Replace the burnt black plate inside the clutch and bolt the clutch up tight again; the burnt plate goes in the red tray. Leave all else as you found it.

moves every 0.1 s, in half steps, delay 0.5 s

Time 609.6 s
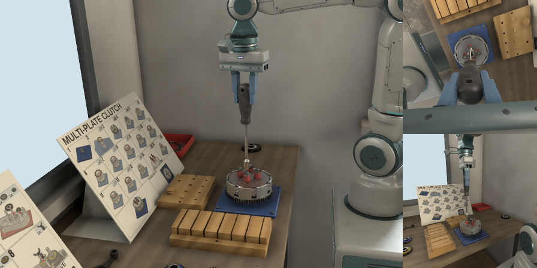C521 R519574489500600501404500527031e606516482

R500498500500500500500
R500500500
R500502500
R500504502
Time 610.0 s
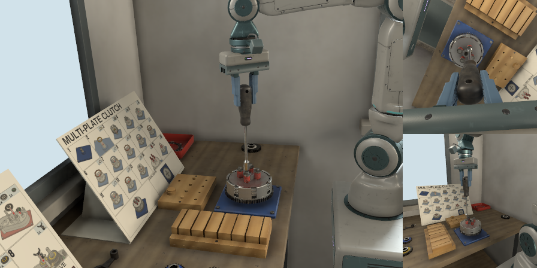C521 R519574489500600501406500466031e606516482

R500506502
R500510500
R500512500
R500510500500508500500
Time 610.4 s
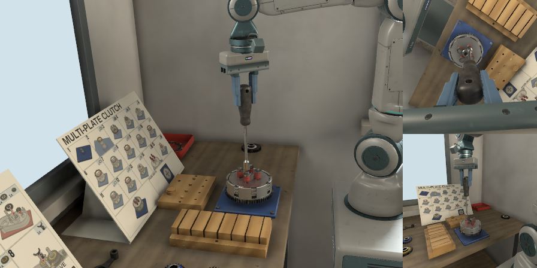C521 R519574489500600500407500464031e606516483

R500504500500548500500
R500500500502590500500e500502488
R500500500502610500500
R500500500500616502500
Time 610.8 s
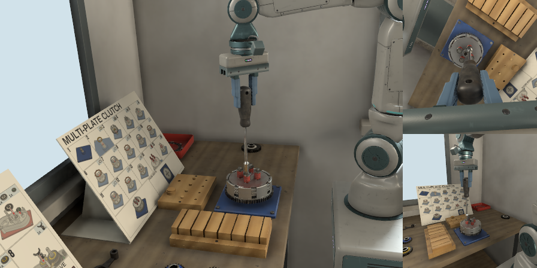C521 R519576489500600500406500465031e606515483

R500500500500616502500
R500500500500616500500
R500498500500616500500
R500498500500616500500
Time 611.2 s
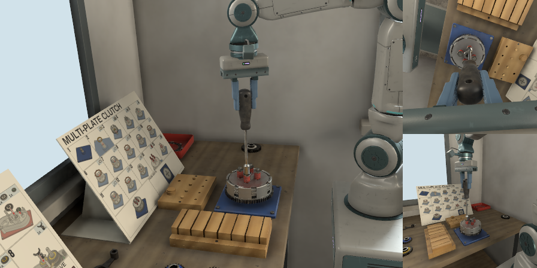C521 R519577489500600500400500498031e606516482

R500498498500616500500e498502486
R500498498500616500500
R500498500500616500500
R500498500500616500500
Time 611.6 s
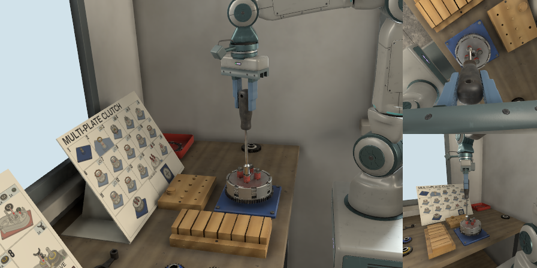C521 R519577489500600501434500575031e606516481

R500498500500616500500
R500498500500616500500e498502478
R500498500500616500500
R500498500500616500500
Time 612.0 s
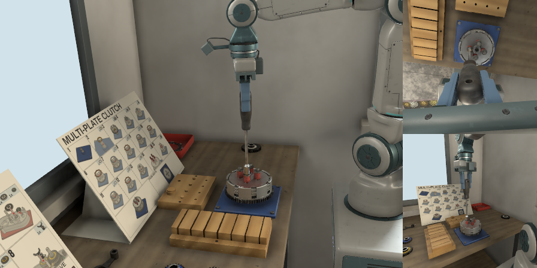C521 R519577489501600500514500599031e605516478

R500498500500616500500e496506466
R502498500500616500500
R500496498502616500500
R500496500500616500500e484516442
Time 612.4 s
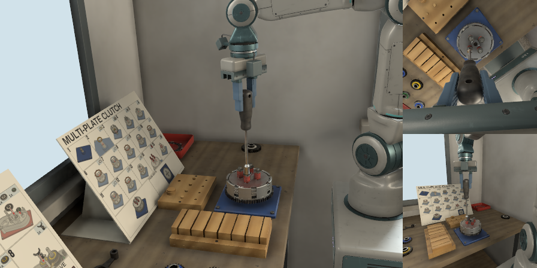C521 R519578489501600500585500553031e605516476

R500498500500484500500
hold
R502500504
hold
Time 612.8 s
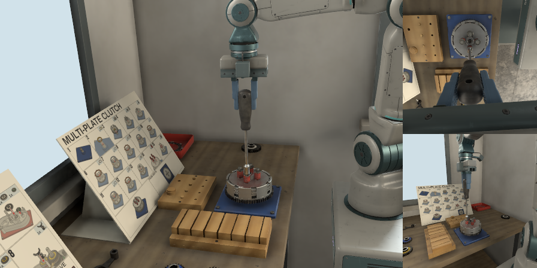C521 R519578489500600499595500470031e604518469

hold
hold
hold
R498498500502508502500
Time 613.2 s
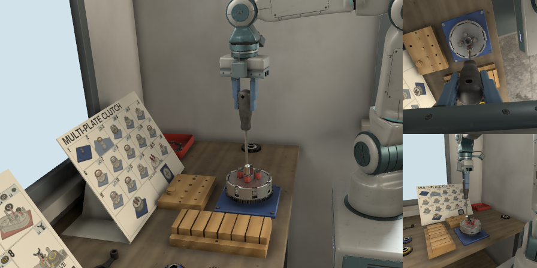C521 R519578488500600500590500457031e604518467

R500498500502546502500
R500498500500586502500e486514452
R500498500500604500500
R500498500500602500500
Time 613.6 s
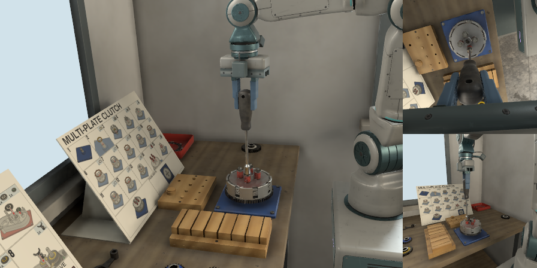C521 R519578489500600499590499457031e604518467

R500498500500566500500
hold
R500498500500506500500
hold
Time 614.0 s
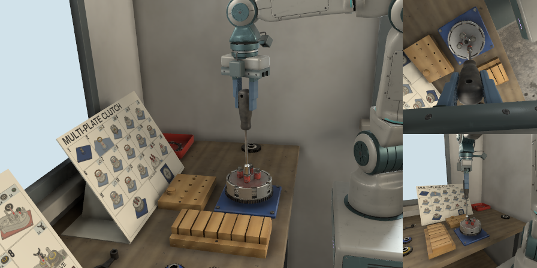C521 R519578489499600499572500430031e603519462

hold
R500498500500492500500
R500498502500486500500
R500494502500488500500
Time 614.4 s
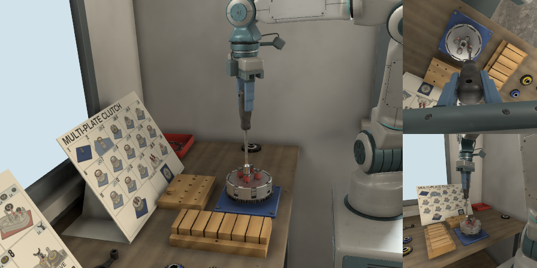C521 R519578489499600500531500405031e599522454

R500490500
R500488500e496502496
R500486500
R500488500
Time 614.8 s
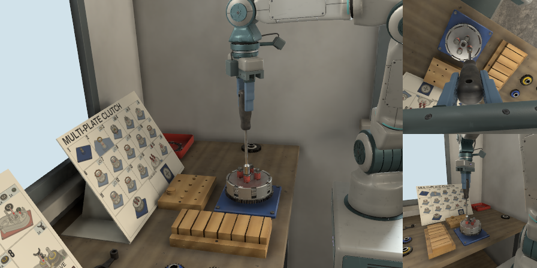C521 R519578489499600500533500406031e600522454

R502490502500492500500
R502492502500452500500
R500496502500408500500
R500500504498388500500
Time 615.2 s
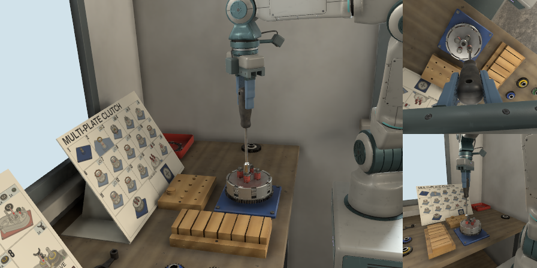C521 R519576489499600500538500407031e600522455

R502500506498384500500
R502500508500384500500
R504500510500384500500
R504500512500384500500e504496524
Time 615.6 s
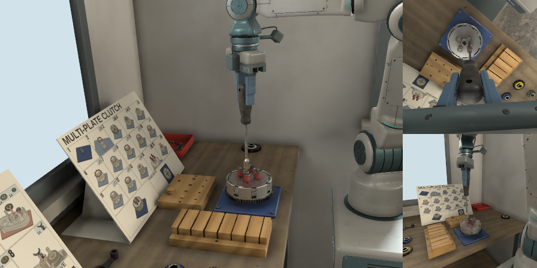C521 R519574489499600500551500414031e601521458

R504500512500384500500e504496516
R504500512500384500500e504496516
R504500514500382500500
R506500516500382500500
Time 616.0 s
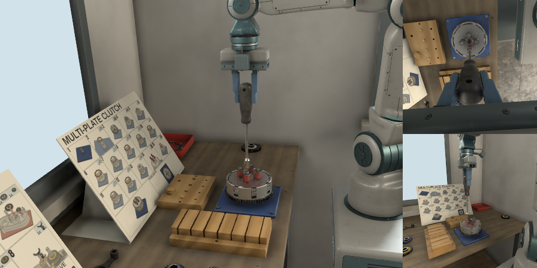C521 R519574490500600499598500482031e605517471

R506500514500384500500
R504500514500384500500
R504500514500382500500
R506500514500382500500
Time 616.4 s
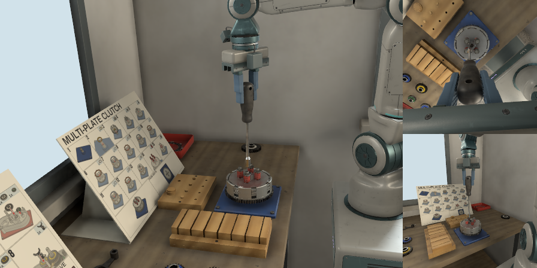C521 R520574492500600500577500564031e606516476

R506498512500384500500
R504498510500384500500
R502500510500382500500
R502500510500382500500
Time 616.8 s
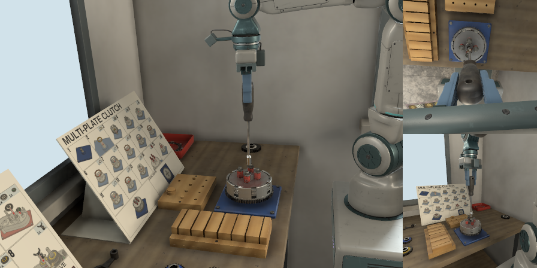C521 R521574496501600500501500600031e607516479

R504500508500384500500
R502500506500384500500
R500502502498382500500
R500502500498382500500e500500498
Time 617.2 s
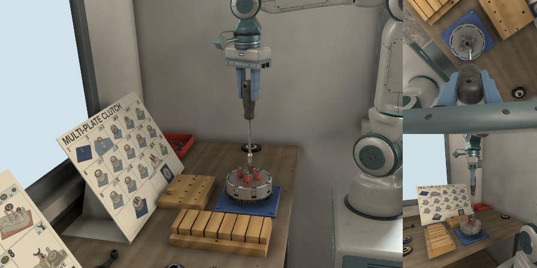C521 R522574498500600501424500565031e608516481

R500502500500392500500
R500500500500432502500
hold
R500500500500496500500
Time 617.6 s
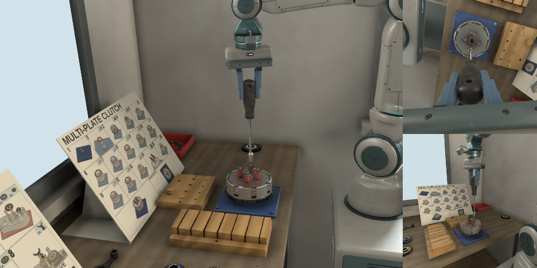C521 R523574500500600501404500472031e608516483

hold
hold
R502502500
R502504500500502500500
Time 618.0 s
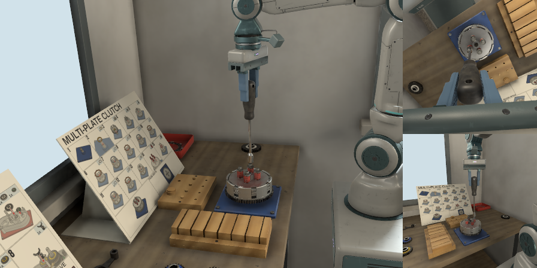C521 R523574500499600500438500422031e609516482

R502506500
R500508502
R500510500
R500510500500508500500
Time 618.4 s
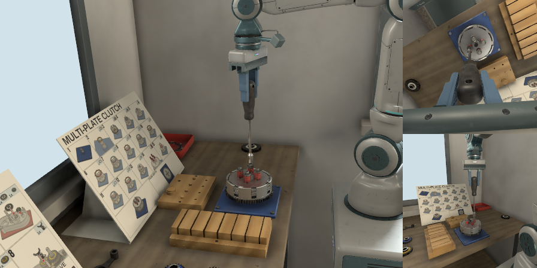C521 R523575500499600500439500421031e609516482

R502506500500546498500
R502502500500588498500
R502500500500608498500
R502500500500612498500
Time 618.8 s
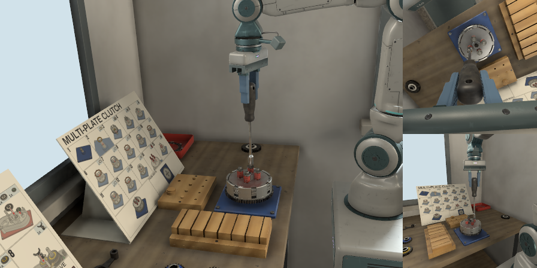C521 R523576500499600500438500421031e609516482

R502500500500612498500
R502500498500612498500
R502500498500612498500e496502488
R502500500500612498500
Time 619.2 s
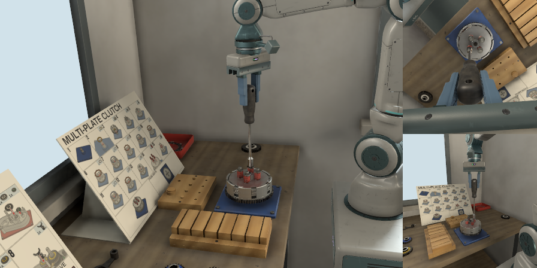C521 R523577500499600501416500446031e609516482

R502500500498614498500
R502500500498612498500
R502500500500612498500
R502500498500612498500
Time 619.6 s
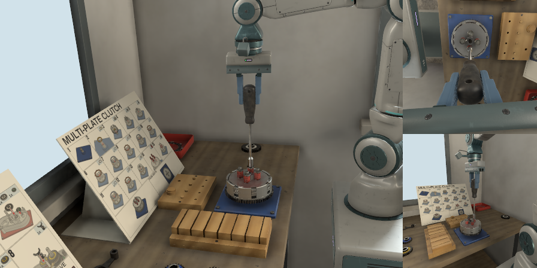C521 R523577500499600501403499526031e609516481

R502500500498614498500
R502500500498614498500e494502486
R502500500500614498500
R502500500500614498500
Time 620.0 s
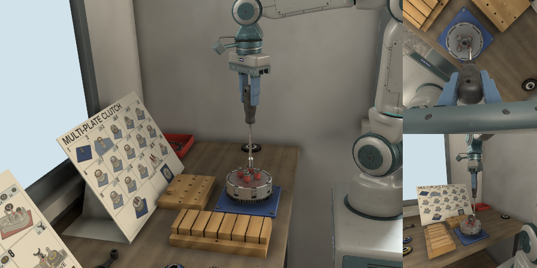C521 R523578500500600501455499589031e608516479

R502498500500612498500
R502498500500614498500e494502480
R502498500500614498500
R502498500500614498500
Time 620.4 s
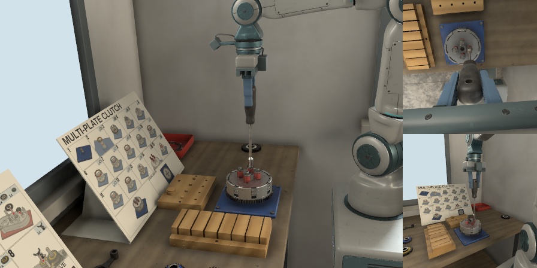C521 R523578500500600500536500593031e607516476

R502498500500614498500e490508468
R502498498500610498500
R502498498500584498500
R502498500500556498500
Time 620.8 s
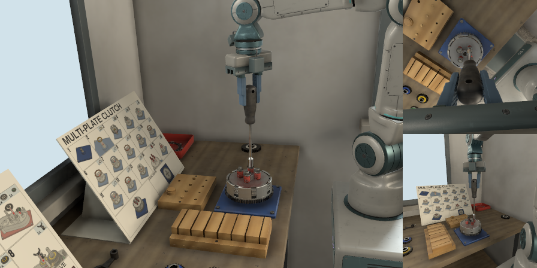C521 R523578500500600500593500536031e606517473

R502498500500544498500
R502498500500540498500
R502498500500540498500
R502498500500540498500e488508474
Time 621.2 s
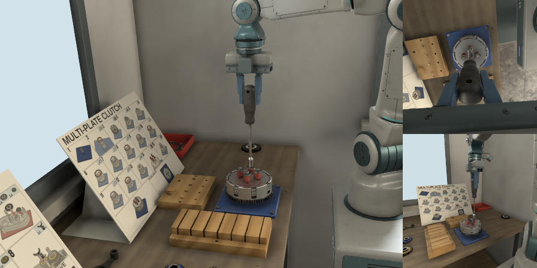C521 R523578500499600499590500456031e604518466

R502498498500540498500
R502498498500542498500
R502498500500542498500
R502498500500540498500
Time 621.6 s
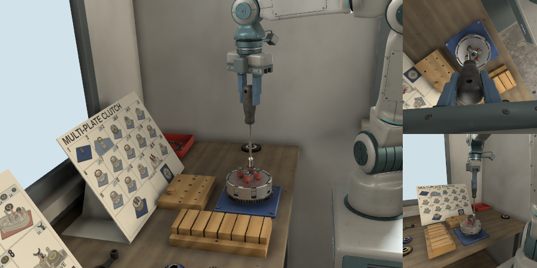C521 R523578500499600499570500428031e602519463

R502498500500540498500
R502498500500538498500
R502498500500526498500
hold
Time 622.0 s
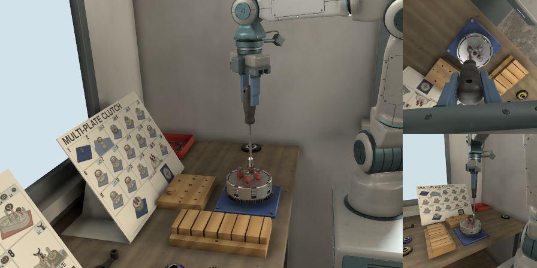C521 R523578500499600500547500412031e600521458

hold
R502498500500494498500
R502496500500484498500
R502492500
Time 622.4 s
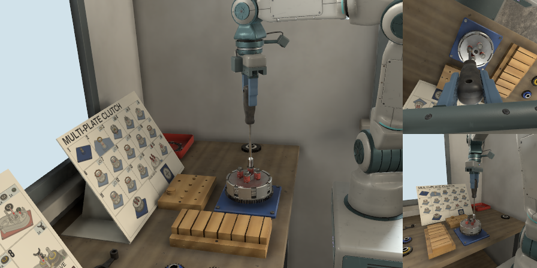C521 R523578500499600500522500402031e598523454

R502490500
R502488500500498498500
R502486500
R500486500
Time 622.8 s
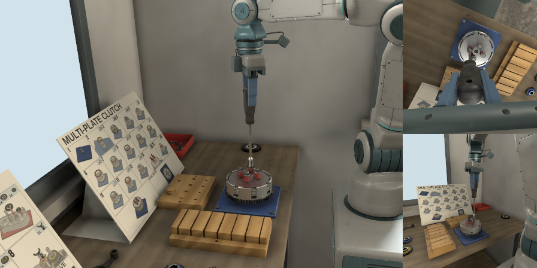C521 R523578500499600500520500402031e597523453

R500488500500492500500
R500494500500454500500
R498498500500414500500
R498500500498394500500
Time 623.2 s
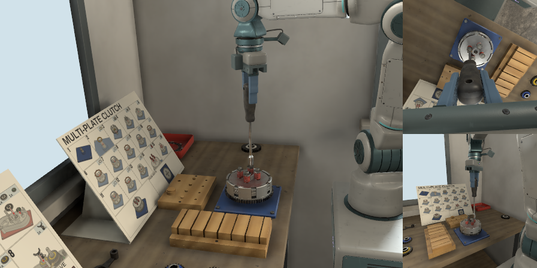C521 R523576500500600500526500403031e598522455

R496500498498390500500e520486548
R494500498500388500500
R494500498500388502500
R494500498498390500500
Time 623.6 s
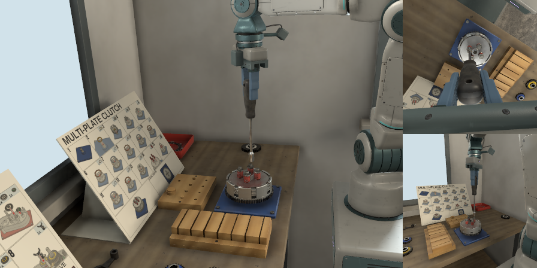C521 R523574500500600500540500408031e600521458

R494500496500390500500
R492500496500388500500
R492500496500388500500
R490500498500390500500
